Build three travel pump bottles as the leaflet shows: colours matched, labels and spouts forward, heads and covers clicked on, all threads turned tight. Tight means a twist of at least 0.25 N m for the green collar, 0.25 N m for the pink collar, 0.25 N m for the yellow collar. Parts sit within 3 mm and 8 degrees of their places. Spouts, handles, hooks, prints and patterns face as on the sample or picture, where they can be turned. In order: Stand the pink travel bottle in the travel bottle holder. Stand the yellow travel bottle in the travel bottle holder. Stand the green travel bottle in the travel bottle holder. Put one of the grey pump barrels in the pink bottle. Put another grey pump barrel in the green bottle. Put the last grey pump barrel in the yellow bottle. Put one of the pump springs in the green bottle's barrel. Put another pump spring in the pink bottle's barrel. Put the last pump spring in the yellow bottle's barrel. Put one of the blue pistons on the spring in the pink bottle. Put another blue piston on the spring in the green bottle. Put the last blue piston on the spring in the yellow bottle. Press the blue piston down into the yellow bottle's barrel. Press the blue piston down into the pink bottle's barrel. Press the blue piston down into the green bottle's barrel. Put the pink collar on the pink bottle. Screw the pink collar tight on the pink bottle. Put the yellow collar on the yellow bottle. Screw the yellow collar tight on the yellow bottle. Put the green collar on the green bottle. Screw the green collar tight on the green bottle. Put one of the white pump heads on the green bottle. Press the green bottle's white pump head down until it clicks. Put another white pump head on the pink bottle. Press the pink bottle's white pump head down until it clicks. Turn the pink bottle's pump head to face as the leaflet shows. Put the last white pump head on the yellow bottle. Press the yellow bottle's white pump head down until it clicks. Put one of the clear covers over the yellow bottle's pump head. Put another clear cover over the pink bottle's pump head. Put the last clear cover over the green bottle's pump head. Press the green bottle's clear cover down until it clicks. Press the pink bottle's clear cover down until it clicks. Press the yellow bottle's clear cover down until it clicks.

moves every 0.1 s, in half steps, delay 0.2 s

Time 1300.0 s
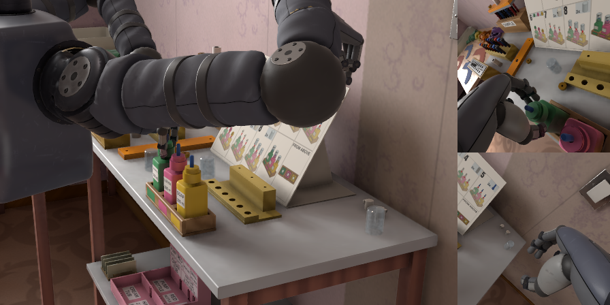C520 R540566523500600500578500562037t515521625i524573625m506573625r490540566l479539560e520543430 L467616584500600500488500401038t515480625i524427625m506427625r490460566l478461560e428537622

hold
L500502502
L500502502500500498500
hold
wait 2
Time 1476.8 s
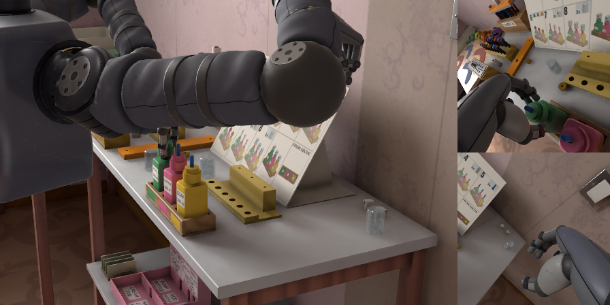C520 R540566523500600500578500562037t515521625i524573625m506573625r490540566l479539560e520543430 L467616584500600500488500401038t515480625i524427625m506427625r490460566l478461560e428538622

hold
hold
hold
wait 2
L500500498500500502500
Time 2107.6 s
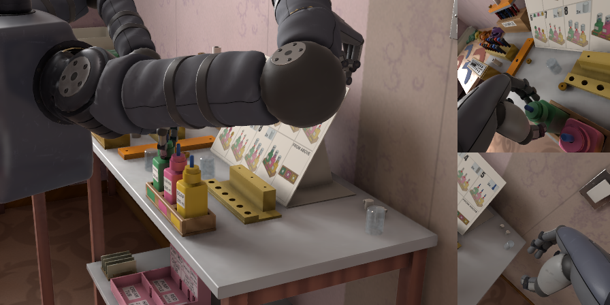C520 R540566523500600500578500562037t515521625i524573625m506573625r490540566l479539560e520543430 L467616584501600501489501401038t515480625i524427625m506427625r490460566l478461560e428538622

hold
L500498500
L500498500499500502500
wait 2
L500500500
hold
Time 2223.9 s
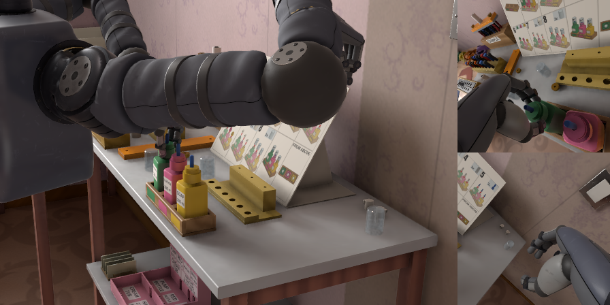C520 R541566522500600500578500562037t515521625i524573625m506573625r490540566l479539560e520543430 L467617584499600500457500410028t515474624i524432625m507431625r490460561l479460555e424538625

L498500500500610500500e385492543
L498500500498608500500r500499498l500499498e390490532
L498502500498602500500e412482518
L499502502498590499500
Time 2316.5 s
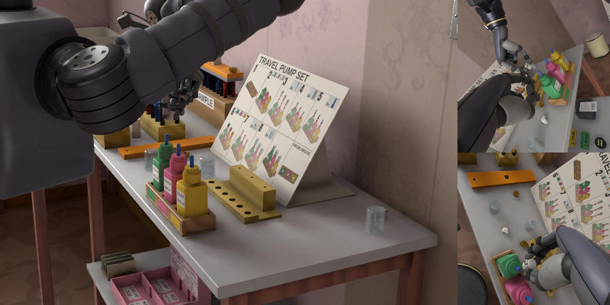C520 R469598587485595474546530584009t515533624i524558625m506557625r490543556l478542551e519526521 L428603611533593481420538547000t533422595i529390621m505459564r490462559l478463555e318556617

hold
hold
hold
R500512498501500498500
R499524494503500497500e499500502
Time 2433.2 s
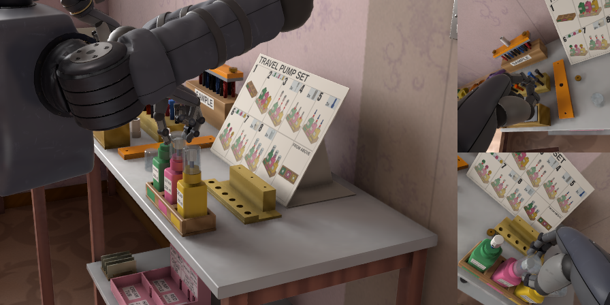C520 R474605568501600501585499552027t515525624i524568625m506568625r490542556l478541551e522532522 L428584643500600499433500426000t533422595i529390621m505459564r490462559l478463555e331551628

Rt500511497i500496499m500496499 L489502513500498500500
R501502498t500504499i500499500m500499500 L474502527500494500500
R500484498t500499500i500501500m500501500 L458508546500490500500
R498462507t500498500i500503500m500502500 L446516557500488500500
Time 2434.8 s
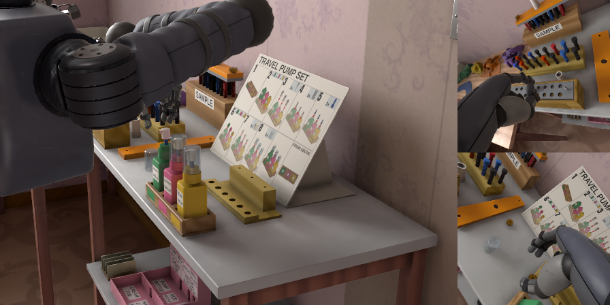C520 R459610612501600500561500580044t515517624i524576626m506576626r490540564l478540558e507546543 L403596669500600499447499415000t533422595i529390621m505459564r490462559l478463555e317562616

R480564552502486500500e466594513
R489554532e476570502
R495534514502498501500e487542499
hold
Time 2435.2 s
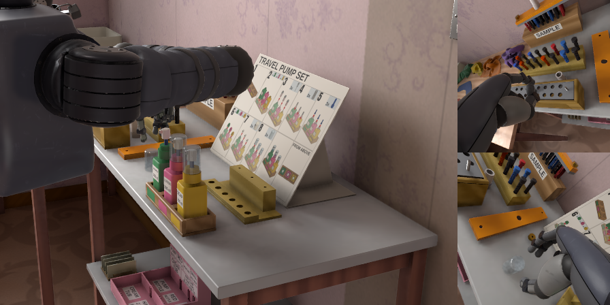C520 R454624628501600500549500587044t515517624i524576626m506576626r490540566l479540559e499568548 L403596669500600499447500415000t533422595i529390621m505459564r490462559l478463555e317562616

R502500500502500500500
hold
R500502498
R501514498
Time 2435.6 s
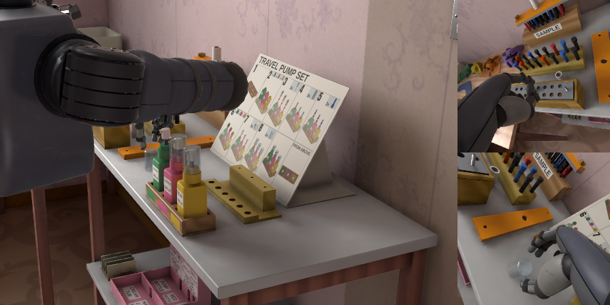C520 R453628629500600501548499588044t515517624i524576626m506576626r490540566l479540559e497574548 L403596669500600499447499415000t533422595i529390621m505459564r490462559l478463555e317562616

R501528498502498500500
R502536500e495532495
R500534500e492542492
R500520498e494530493
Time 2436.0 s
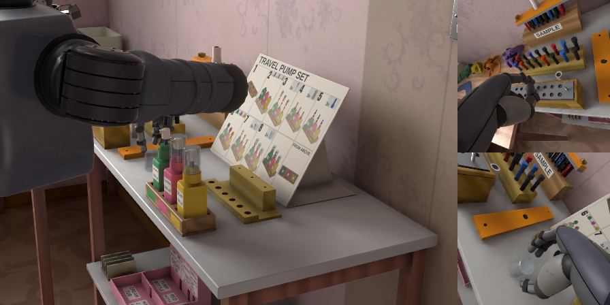C520 R453631629501600501548498588044t515517624i524576626m506576626r490540566l479540559e497575548 L403596669500600499447499415000t533422595i529390621m505459564r490462559l478463555e317562616

hold
hold
hold
hold
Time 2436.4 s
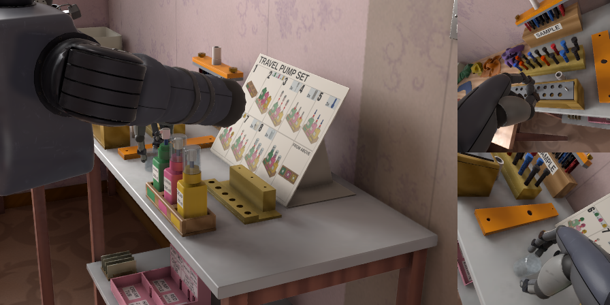C520 R453636629501600502547498588044t515517624i524576626m506576626r490540566l479540559e496581547 L403596669500600499447499415000t533422595i529390621m505459564r490462559l478463555e317562616

Rt500505500i500494500m500495500
hold
Rt500505500i500494500m500495500
Rt500504500i500494500m500494500
Rt500504500i500494500m500495500
Rt500501500i500493500m500494500
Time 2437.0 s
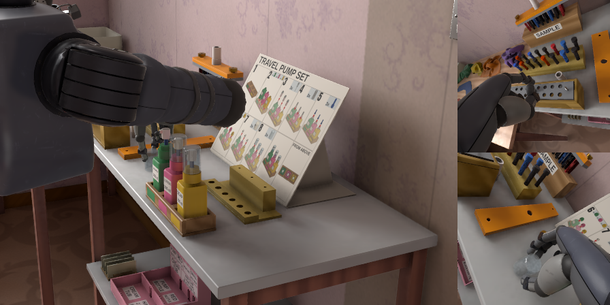C520 R453636629501600502547498588034t515521624i524570626m506571626r490540566l479540559e496581547 L403596669500600499447499415000t533422595i529390621m505459564r490462559l478463555e317562616

R502500500t501503499i499497499m500498499
Rt501510498i499496498m500497498r500500498l500500499
Rt502517497i499495498m500496498r500500497l500500497
Rt502516496i499493498m500495498r500500497
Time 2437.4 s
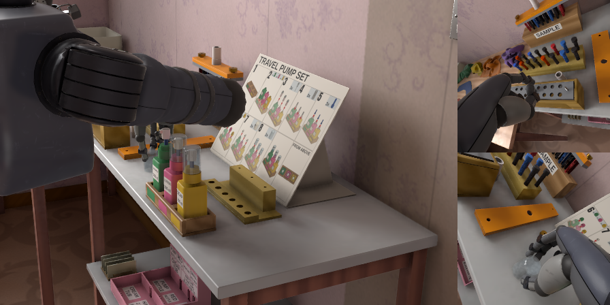C520 R453636629501600502547498588029t514521625i524565626m506566626r490540566l479540559e496581546 L403596669500600499447499415000t533422595i529390621m505459564r490462559l478463555e317562616

R500490500t501515497i499492498m500493498r500500497l501501498
R500474498r500500497l501501498
R502448491r500500497l501501498
R507424478r500500497l500500498
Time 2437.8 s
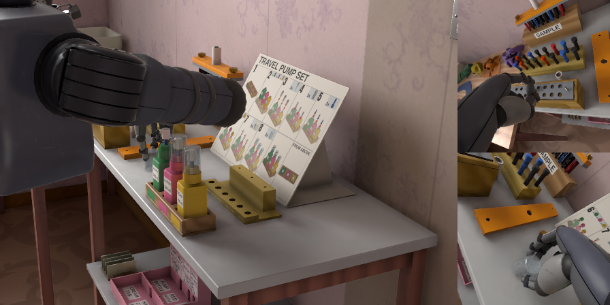C520 R453635629501600502548498588027t515524624i524566626m506567625r490540562l479540556e496581547 L403596669500600499447499415000t533422595i529390621m505459564r490462559l478463555e317562616

R511410462e532464490
R517408446r500501497l500500498e547446480
R520414433e551430475
R522422424
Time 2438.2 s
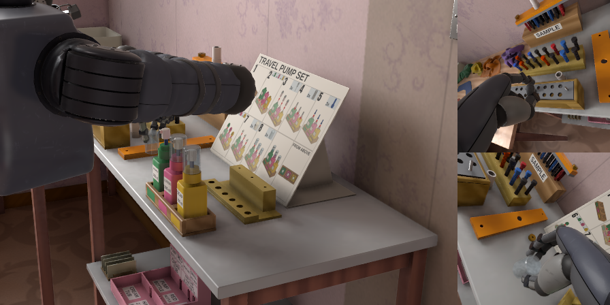C520 R455620625501600502548498588027t515524624i524566626m506567625r490540559l479541554e502574545 L403596669500600499447499415000t533422595i529390621m505459564r490462559l478463555e317562616

R523430418r500501499l500501499
R526436413
R528442408
R530450406496502501500r499501499e547462443
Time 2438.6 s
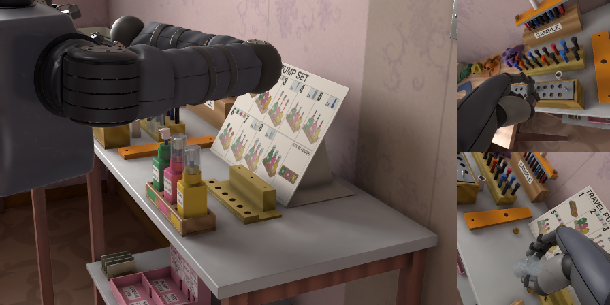C520 R459603609501600503547497588027t515524624i524566626m506567625r490541557l478541552e513562538 L403596669500600499447499415000t533422595i529390621m505459564r490462559l478463555e317562616

R526466413e544456444
R518486432498500500500
R512500456
R506504482 L500502500
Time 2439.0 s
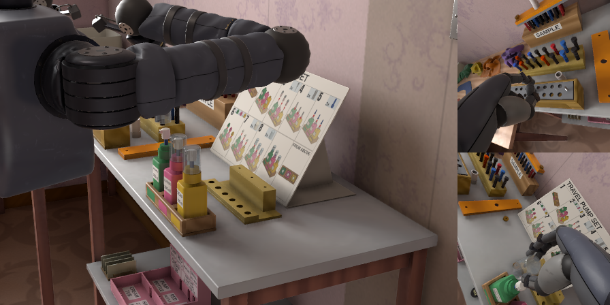C520 R465593590500600502548498588027t515524624i524566626m506567625r490542556l478542551e523554526 L403596669500600499447499415000t533422595i529390621m505459564r490462559l478463555e317562616

hold
hold
hold
R498514500
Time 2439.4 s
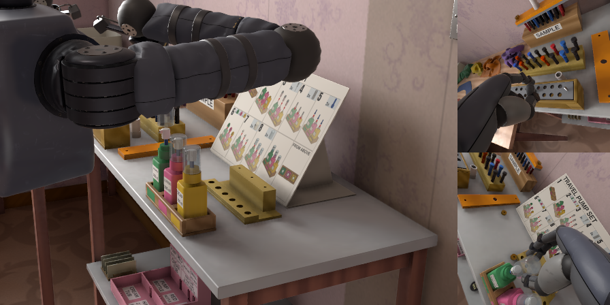C520 R467593584500600502548498588027t515524624i524566626m506567625r490542556l478542551e526553522 L403596669500600499447499415000t533422595i529390621m505459564r490462559l478463555e317562616

R498532500
R500544502
R500544502
R500536500
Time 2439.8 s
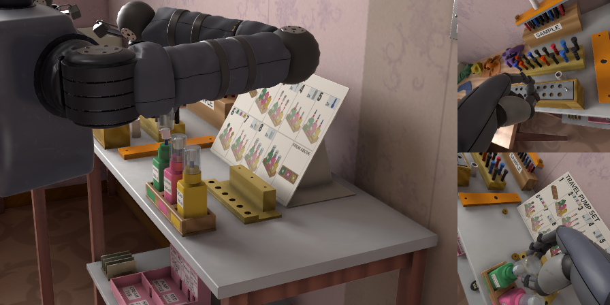C520 R467596584500600501548499588027t515524624i524566626m506567625r490542556l478542551e526555523 L403596669500600499447499415000t533422595i529390621m505459564r490462559l478463555e317562616

R500526498
R502518500
R502516500
R500510500
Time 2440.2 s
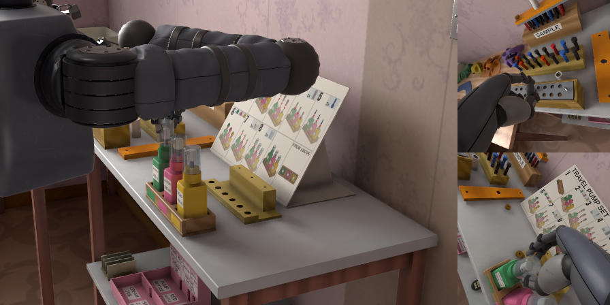C520 R467604585500600501548499588027t515524624i524566626m506567625r490542556l478542551e526559523 L403596669500600499447499415000t533422595i529390621m505459564r490462559l478463555e317562616

hold
R500500500
hold
hold
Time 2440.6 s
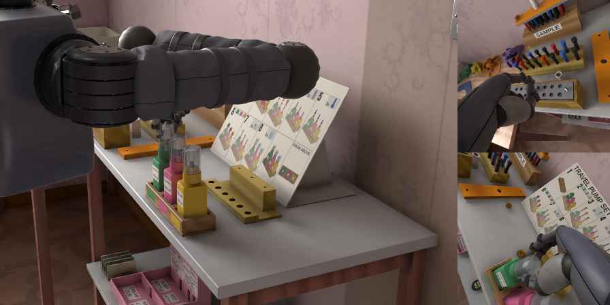C520 R467606585500600501548499588027t514524624i524566625m506567625r490542556l478542551e526560522 L403596669500600499447499415000t533422595i529390621m505459564r490462559l478463555e317562616

Rt502515496r500501500
hold
R502502500
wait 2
Rt502511498i499494499m500495499
Rt500504500i500498500m500498500
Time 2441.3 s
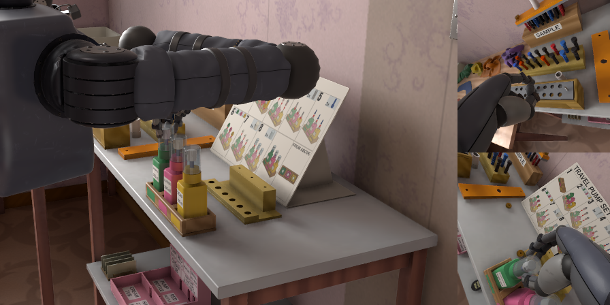C520 R467606585500600501548499588027t515524624i524566626m506567625r490543556l478542551e526560522 L403596669500600499447499415000t533422595i529390621m505459564r490462559l478463555e317562616

Rt500499500i500501500m500501500
Rt500498500i500502500m500502500
Rt500497500i500503500m500503500
Rt500497500i500504500m500504500
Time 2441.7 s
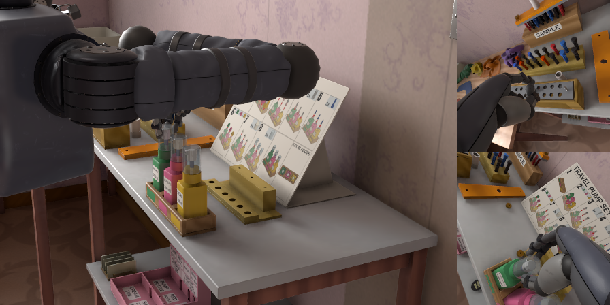C520 R467606585500600501548499588031t515522624i525567626m506568626r490543556l478542551e526560522 L403596669500600499447499415000t533422595i529390621m505459564r490462559l478463555e317562616

Ri500505500m500504500r500499501l500500501
Rt500501500r500498503l501498503
Rt500501500i499502500r500497504l500499502
Rr500499506l501498505
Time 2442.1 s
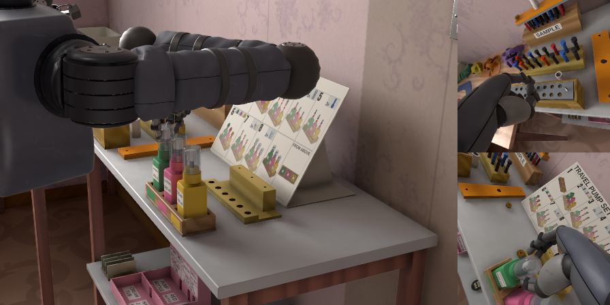C520 R467606585500600501548499588038t515519624i525572626m506572626r490542557l478542552e526560522 L403596669500600499447499415000t533422595i529390621m505459564r490462559l478463555e317562616

R500496500l500500503
R500482500r500500504l500500503
R500466500l500500502
R500458498r500500502
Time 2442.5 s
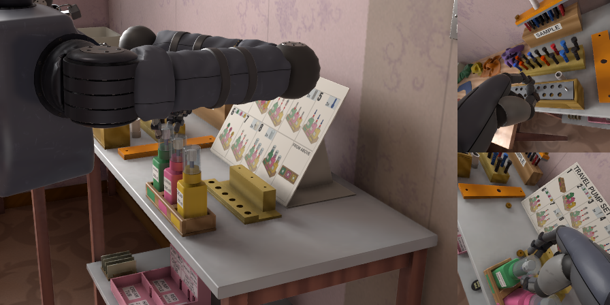C520 R467606585500600501548499588038t515520624i524573626m506573626r490541563l478540557e526560522 L403596669500600499447499415000t533422595i529390621m505459564r490462559l478463555e317562616

R500460498r500500502l501500501
R500476500l501500501
hold
hold
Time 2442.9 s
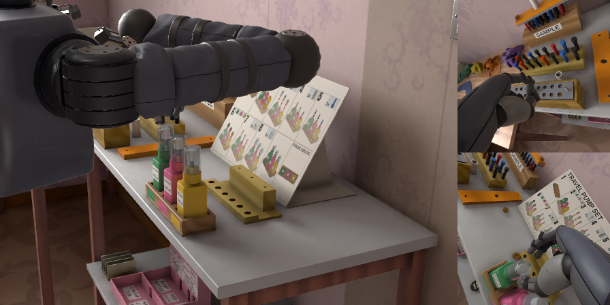C520 R467597584500600501548499588038t515520624i524573626m506573626r490540566l478540559e526555522 L403596669500600499447499415000t533422595i529390621m505459564r490462559l478463555e317562616

hold
Rt505502500i500504500m500501500
Rt529516498i502522499m500512502r500499505l500500501
Rt548537485i502544491m500534503r499507532l499500516
Rt545555468i503558475m499563488r494547553l492520540
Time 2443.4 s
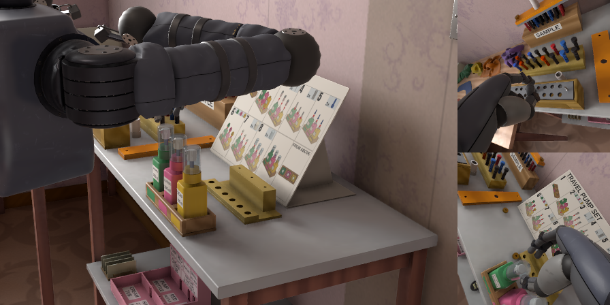C520 R467597585500600501548499588039t519521625i524576626m506574626r490540567l479540559e526555522 L403596669500600499447499415000t533422595i529390621m505459564r490462559l478463555e317562616

Rt518561457i501543475m498562476r494592532l484563537
Rt491550462i500520486m498537479r494589499l480576510
Rt489526479i500509491m499513489
Rt489511492m500506493l498521487
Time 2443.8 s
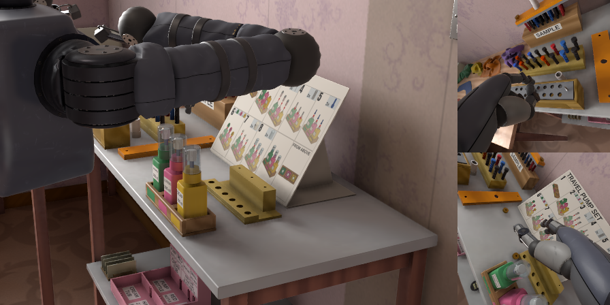C520 R467597585500600501548499588040t571586587i527638603m505644612r484610620l466581606e526555522 L403596669500600499447499415000t533422595i529390621m505459564r490462559l478463555e317562616

Rt494503499i500500499r500508492l501508493
R501502506505506497500t496501501i500499500r500506494l501506494
R503506520515514492500i500503496
R501516535526526489500t500500501e478494534
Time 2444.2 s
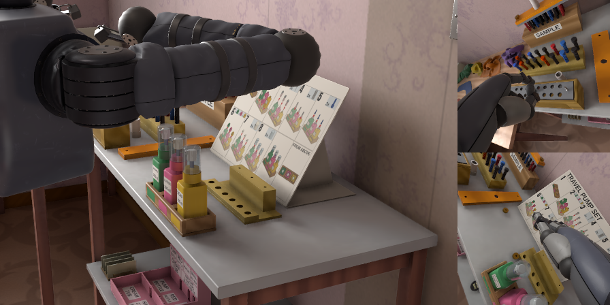C520 R467597585501600502548498587027t556604573i526640602m504653602r483642600l460619589e526555522 L403596669500600499447499415000t533422595i529390621m505459564r490462559l478463555e317562616

R503530551538538488500l500501499e463478551
R503542559547542488500e444474566
R503552561551542489500e437508569
R503556553546536493500t501500500e448554554 Le500504500
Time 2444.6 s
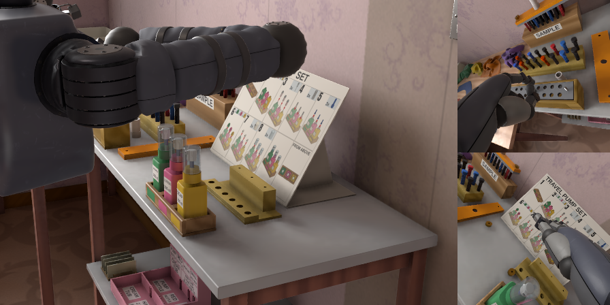C520 R468602594511597523565476572028t556604574i526640601m504653602r483644598l460623585e521553530 L403596669500600499447499415000t533422595i529390621m505459564r490462559l478463555e317562616

R503554536532524496500e468582529
R502548518518514499500t499500500e485578508
R501544504t497501500e493562498
R502536500e499542494
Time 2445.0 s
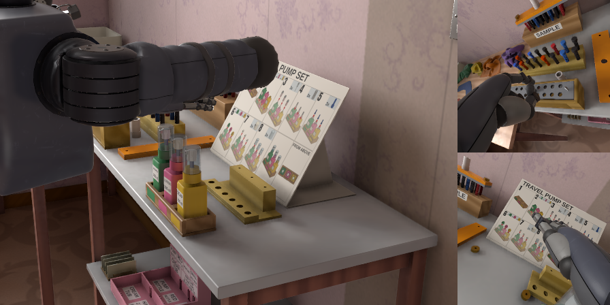C520 R469613605523586545577456546028t557603574i526641601m504653602r483644598l460623585e510561541 L403596669500600499447499415000t533422595i529390621m505459564r490462559l478463555e317562616

R502530500t499501500e498518499
R501528498e495502503
R501534498e495504503
R504538499e496512501
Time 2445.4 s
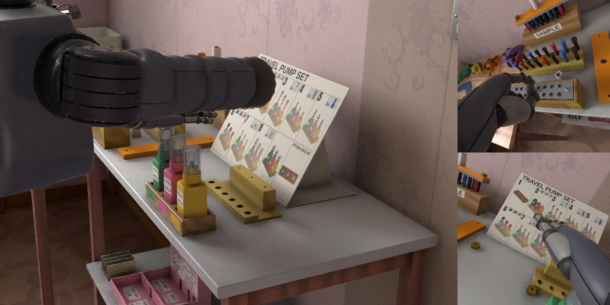C520 R469619605524586546578455544027t555604574i526641601m504653602r483644598l460623585e509570540 L403596668500600499447500415000t533422595i529390621m505459564r490462559l478463555e317562616

R504540499506500500500t500500501e496514501
R504542501
R506542500
R507542502
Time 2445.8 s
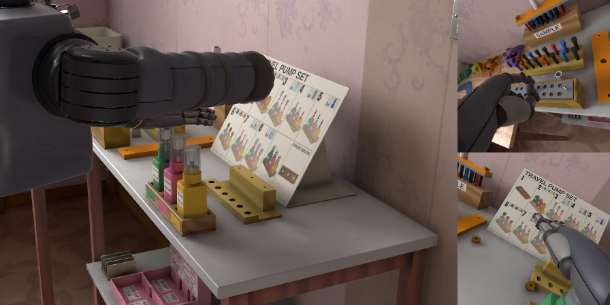C520 R469620605523588542578457546028t556604575i526641601m504653602r483644598l460623585e509568541 L403596668500600500447500415000t533422595i529390621m505459564r490462559l478463555e317562616

Rt500500499
hold
hold
R503514505e499524496
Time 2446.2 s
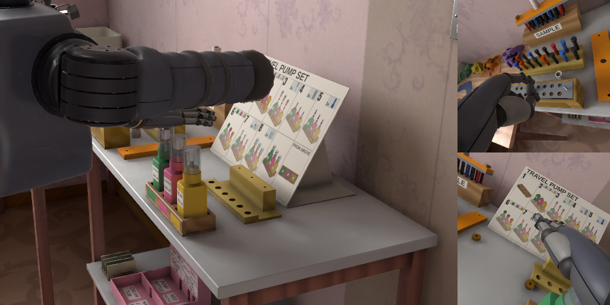C520 R469621604523589540578458548028t555604575i526641601m504653602r483644598l460623585e509568541 L403596668500600500447500415000t533422595i529390621m505459564r490462559l478463555e317562616

R502490508e502524493
R502474508e504518493
R502466501514502499500
R506470490508506500500e506482499
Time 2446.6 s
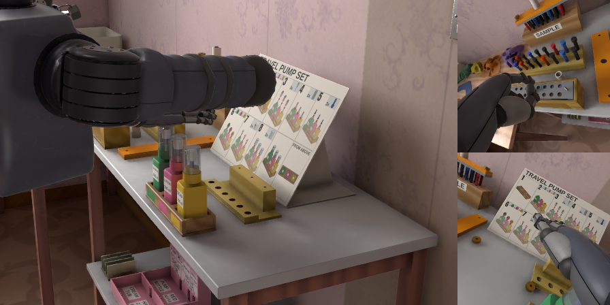C520 R469619605523588542578457546028t555604574i526641601m504653602r483644598l460623585e509570540 L403597669500600499447499415000t533422595i529390621m505459564r490462559l478463555e317562616

R515480478504512499500e502478501
R530490462502522500500i500499500e501464504
R543498450500532500500i501503496e497424511
R547500443500536500500e485396516
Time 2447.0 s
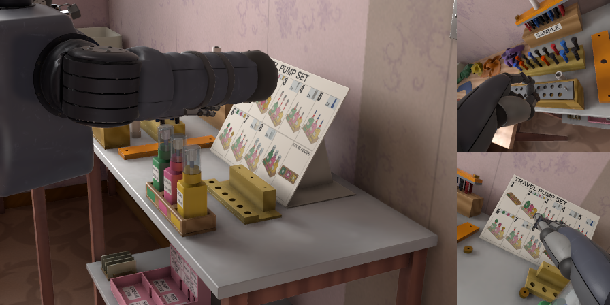C520 R472614602526586544581455539028t555604574i526640601m504653602r483644598l460623585e510567540 L403596668500600499447499415000t533422595i529390621m505459564r490462559l478463555e317562616

R547500441500536500500e479404514
R539502451500530498500e480436509
R529506466498522499500i500503496e487466505
R516520482498512500500i500499500
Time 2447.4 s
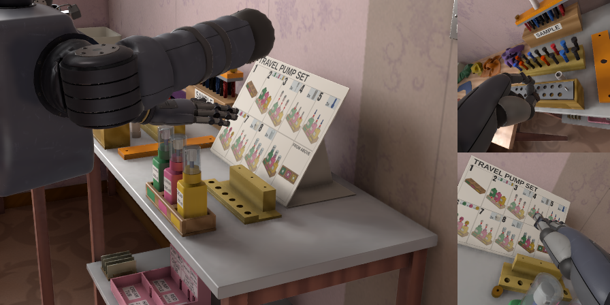C520 R482614590536585538588455517028t555604574i527641601m504653602r483644598l460623585e508550542 L403596669500600499447499415000t533422595i529390621m505459564r490462559l478463555e317562616

R504532493i500503496
R500534498
R500530498e497526505
R501530496e500528502
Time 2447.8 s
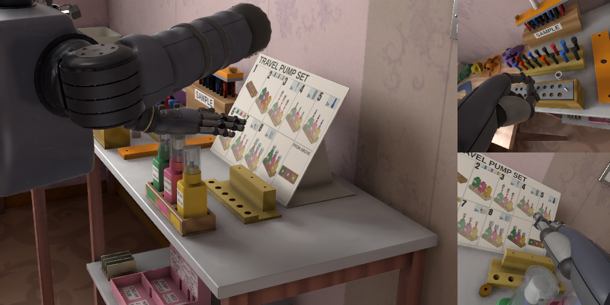C520 R485618587539585534589455511028t555604574i526640602m504653602r483644598l460623585e506548543 L403596669500600499447499415000t533422595i529390621m505459564r490462559l478463555e317562616

R503534497e500532502
R504538499i500499500e497534505
R504540499i500503496
R504542501t498501500
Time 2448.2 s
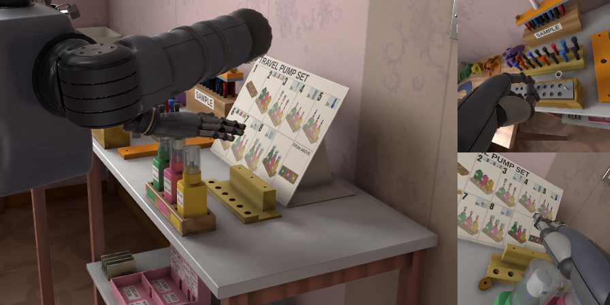C520 R485620586538587530589457513028t555604574i526641601m504653602r483644598l460623585e507550543 L403596668500600500447500415000t533422595i529390621m505459564r490462559l478463555e317562616

R506542500
R506540500515502492500t500500501
R507540502t499501500i500499500
Rt501500500i501503496
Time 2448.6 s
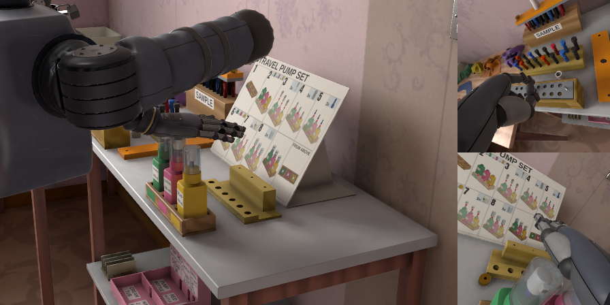C520 R484621585536589528590459515027t554604574i526641600m504653602r483644598l460623585e508550542 L403596668500600500447500415000t533422595i529390621m505459564r490462559l478463555e317562616

hold
Rt502499500
R507542502t500500501i500503496
R507544502t501500500
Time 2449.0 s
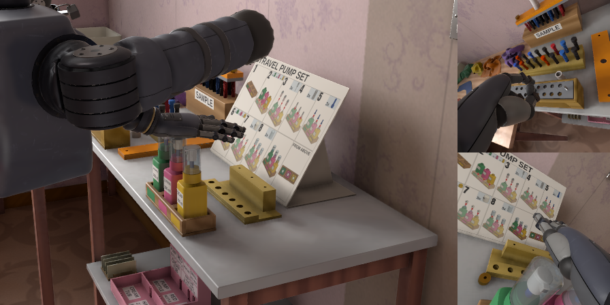C520 R484621585536589527590460515028t555604574i527641601m504653602r483644598l460623585e508550542 L403596668500600500447500415000t533422595i529390621m505459564r490462559l478463555e317562616

Ri500499500
Ri500503496
hold
hold
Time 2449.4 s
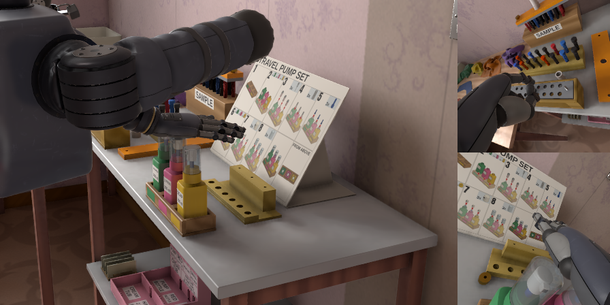C520 R484621585535590527590460515027t556604574i526639602m504653602r483644598l460623585e508550542 L403596668500600500447500415000t533422595i529390621m505459564r490462559l478463555e317562616

R507516504t499500500
R506490507
R504472509i500499500e481480513
R502464501514502490500i501503496e485470508
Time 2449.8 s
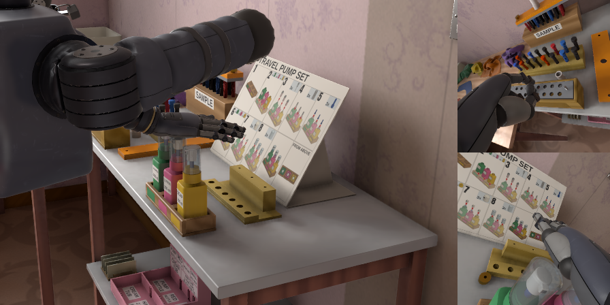C520 R484620586535589528590460514028t556604574i526641600m504653602r483644598l460623585e508550542 L403596668500600499447500415000t533422595i529390621m505459564r490462559l478463555e317562616

R508470482509506494500e494466500
R521482462503514497500e499466494
R541490440502524500500e505462486
R551500423502530500500i500499500e510466483
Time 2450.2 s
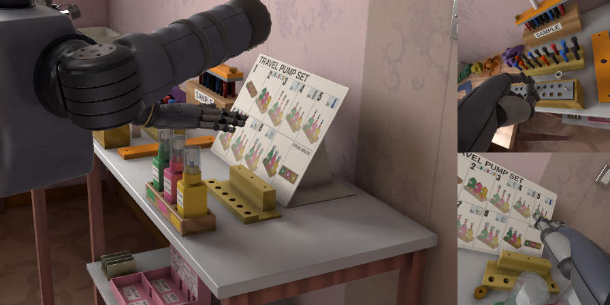C520 R486614584540586532589455508028t555604574i527641601m504653602r483644598l460623585e506544543 L403596669500600499447499415000t533422595i529390621m505459564r490462559l478463555e317562616

R544504427500528500500i500503497e514478482
R531508445500522500500e508490490
R517520471e502508500
R506532492i500500499e501526506
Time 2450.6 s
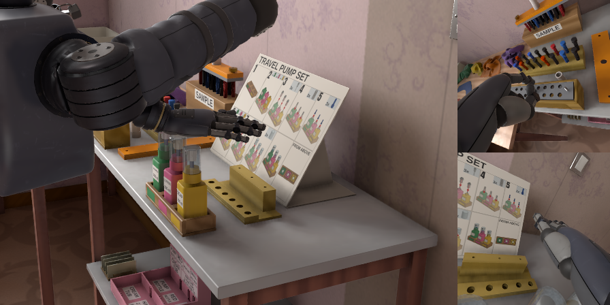C520 R496614569546585524589455490028t556604574i526641601m504653602r483644598l460623585e509537539 L403596669500600499447499415000t533422595i529390621m505459564r490462559l478463555e317562616

R502534500498502500500i500500499
R501530498i500500499
R499530496i500503496
R501534498
